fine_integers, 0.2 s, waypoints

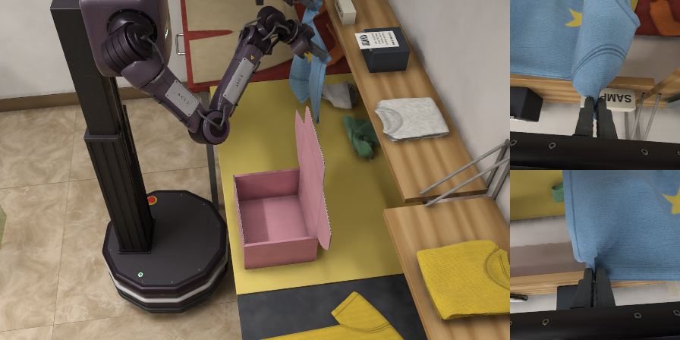R 587 38 354, 75 11 -65, -13 99 1, 4. L 562 226 408, 75 9 -65, -10 100 2, 4. Base. Camera 387 -1343 1397, 0 66 -75, 100 0 -1
58694,3820,35421,-1405,22797,828,405,56212,22552,40827,-1029,22833,718,414,0,0,0

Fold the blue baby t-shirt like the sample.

58916,3848,35610,-1529,22666,731,600,56196,22621,41006,-1230,22752,776,613,13,0,0
